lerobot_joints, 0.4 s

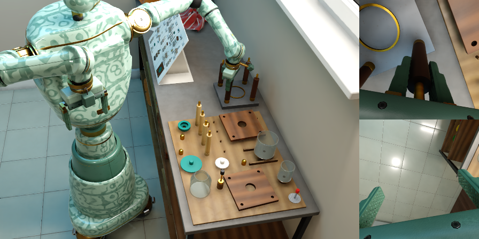R joints 132 37 -102 97 -101 122 -164, 430 -181 489, 1 0 -100, 0 100 0, 110. L joints 46 98 -77 94 112 -64 -142, 274 603 127, 0 0 -100, 42 -91 0, 25. Torso joints 401. Base. Camera 1249 -489 1314, -55 45 -70, 61 79 3
{"right_j1.pos": 132.4, "right_j2.pos": 37.3, "right_j3.pos": -101.9, "right_j4.pos": 96.7, "right_j5.pos": -101.3, "right_j6.pos": 121.9, "right_j7.pos": -163.6, "right_grip.pos": 100, "left_j1.pos": 46.1, "left_j2.pos": 98.5, "left_j3.pos": -77.0, "left_j4.pos": 94.4, "left_j5.pos": 112.1, "left_j6.pos": -64.3, "left_j7.pos": -142.2, "left_grip.pos": 23, "t1.pos": 401.1, "forward.pos": 0.0, "left.pos": 0.0, "turn_left.pos": 0.0}

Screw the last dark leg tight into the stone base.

{"right_j1.pos": 132.4, "right_j2.pos": 37.3, "right_j3.pos": -101.9, "right_j4.pos": 96.6, "right_j5.pos": -101.3, "right_j6.pos": 121.9, "right_j7.pos": -163.6, "right_grip.pos": 100, "left_j1.pos": 46.4, "left_j2.pos": 98.3, "left_j3.pos": -77.3, "left_j4.pos": 94.2, "left_j5.pos": 112.1, "left_j6.pos": -64.4, "left_j7.pos": -165.1, "left_grip.pos": 14, "t1.pos": 401.1, "forward.pos": 0.0, "left.pos": 0.1, "turn_left.pos": 0.0}
